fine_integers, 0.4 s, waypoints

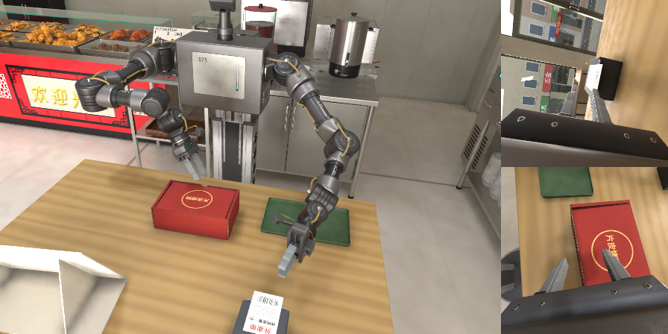R 460 38 137, 17 53 -83, 97 7 25, 64. L 783 397 117, 96 -25 -14, -13 4 -99, 23. Base. Camera 1421 447 836, -82 -19 -54, -25 97 4
46024,3776,13685,-18356,-21254,-7906,6442,78279,39669,11710,-11630,15063,-13103,2310,0,0,0

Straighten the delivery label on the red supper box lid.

52830,3953,17174,-20314,-22451,-3403,982,82911,38503,7686,-11651,15046,-13095,2310,-7,0,5
